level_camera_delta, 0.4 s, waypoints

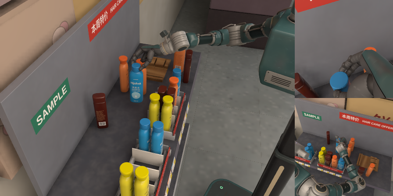R -38 710 1047, -57 65 -50, -66 -1 75, 34, tips 15 23 124, 23 73 126, 6 71 125, -10 43 56, -22 42 51. Base. Camera 975, 1 65 76, 100 -1 0

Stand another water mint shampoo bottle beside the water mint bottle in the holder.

R500499500500500500485t502522494i499488498m501492498r500500501l500500500 B514458500
